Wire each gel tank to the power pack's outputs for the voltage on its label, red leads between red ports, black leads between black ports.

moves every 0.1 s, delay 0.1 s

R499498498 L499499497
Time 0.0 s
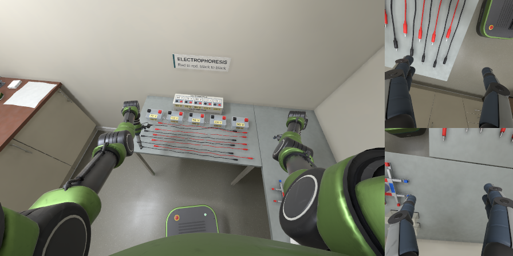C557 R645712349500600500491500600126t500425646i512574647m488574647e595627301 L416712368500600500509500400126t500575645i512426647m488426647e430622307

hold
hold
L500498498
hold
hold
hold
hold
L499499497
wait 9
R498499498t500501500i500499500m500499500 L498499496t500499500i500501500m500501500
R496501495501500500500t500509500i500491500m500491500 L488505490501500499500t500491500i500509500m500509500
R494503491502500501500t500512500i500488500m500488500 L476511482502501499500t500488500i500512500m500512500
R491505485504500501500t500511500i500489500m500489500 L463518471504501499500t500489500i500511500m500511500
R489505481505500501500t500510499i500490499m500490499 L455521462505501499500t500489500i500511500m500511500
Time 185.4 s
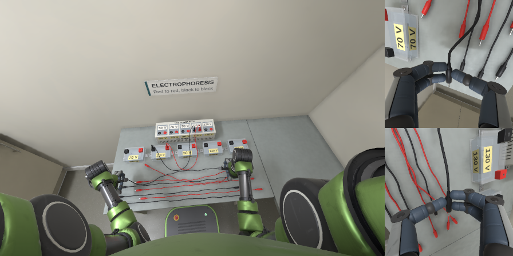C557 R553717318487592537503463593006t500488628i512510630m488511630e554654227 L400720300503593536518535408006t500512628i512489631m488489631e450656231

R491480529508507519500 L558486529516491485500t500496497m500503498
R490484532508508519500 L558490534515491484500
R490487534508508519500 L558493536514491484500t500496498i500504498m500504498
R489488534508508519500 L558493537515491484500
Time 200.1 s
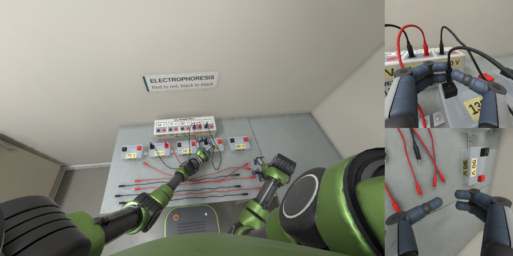C557 R594703315495582556493443582021t500480629i512518631m488518631e541654231 L525708363525499597596509475005t500512628i512489631m488489631e457654256

hold
L499500499
hold
hold
L499501499t500493496i500507496m500506496
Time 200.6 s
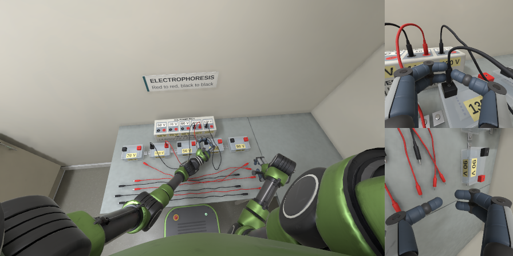C557 R594703315495582556493443582021t500480629i512518631m488518631e542654231 L525709363525499597596509475005t500512628i512489631m488489631e457653257

L499503498t500488493i500511494m500511494
L499506498t500486490i500513492m500512492
L499508498t500486491m500512493
L499509499m500512493
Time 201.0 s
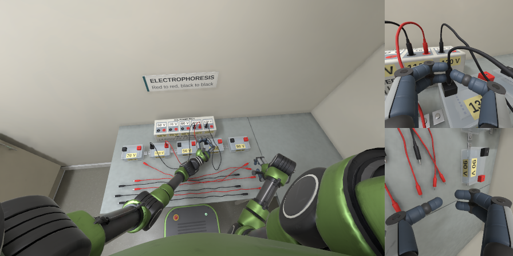C557 R594703315495582556493443582021t500480629i512518631m488518631e542654231 L525710363525499597596509475003t500510627i512490630m488490630e458653257

L499510499
L498512499
L498512498
hold
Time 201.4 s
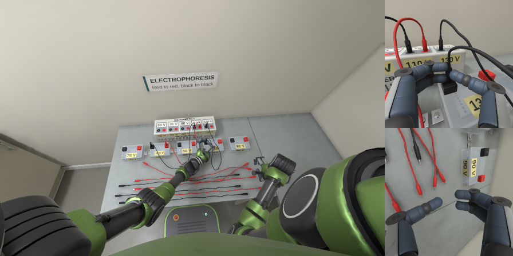C557 R594703315495582556493443582021t500480629i512518631m488518631e542654231 L525711363525498597596509475003t500510626i512490630m488490630e460652261

L498510498
hold
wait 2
L498506498
L498502498
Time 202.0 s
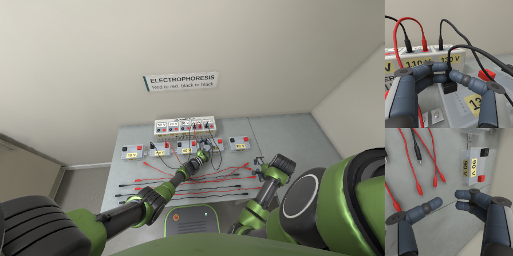C557 R594703315495582557493443582021t500480629i512518631m488518631e542654232 L525712364525498597596509475002t500509626i512490631m488490630e460652262

Lt500492495i500509494m500508495
L498502498t500501501i500500498m500500499
Lt500508503i500495500m500494500
Lt500509503i500494500m500494500
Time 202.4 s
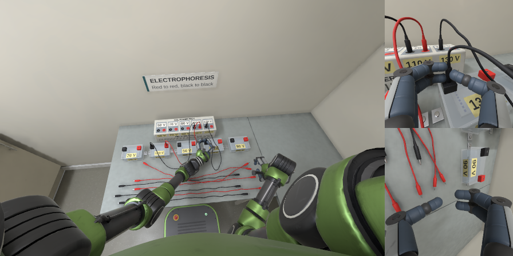C557 R594703315495582556493443582021t500480629i512518631m488518631e542654231 L525711363525499597596509475004t500510627i512489630m488489630e459652259

Lt500508503i500494500m500493500
Lt500504502i500497500m500495501
Lt500501500m500499500
Lt500499500
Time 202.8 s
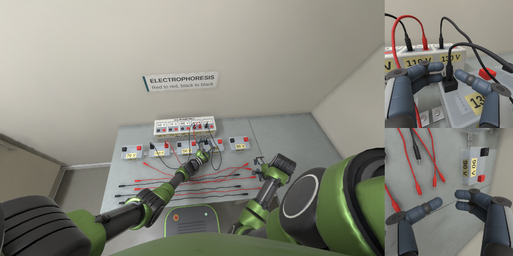C557 R594703315495582556493443582021t500480629i512518631m488518631e542654231 L524712362525499597596509475018t500518629i512483630m488483630e459652259

Lm500501500
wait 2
L498498496t500505500i500496500m500496500
L497496492t500513500i500487500m500487500
L496494486t500521508i500479508m500479508
L495491481t500524516i500479515m500479515
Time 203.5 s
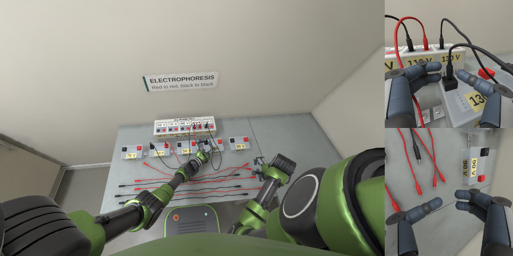C557 R594703315494582556493443582021t500480629i512518631m488518631e541654230 L524711361525499597596509475031t500525630i512477631m488477631e458653258

L493490475i500486513m500486513
L492489472i500492508m500492508
L494492478i500495504m500495504
hold
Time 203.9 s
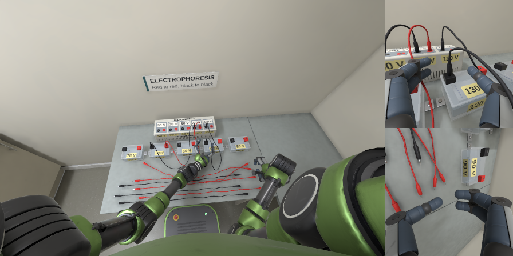C557 R594703315495582556493443582021t500480629i512518631m488518631e542654231 L522708353525500597596509475071t500546645i512458645m488458645e452655248

Li500498501m500498501
L500499499
hold
hold
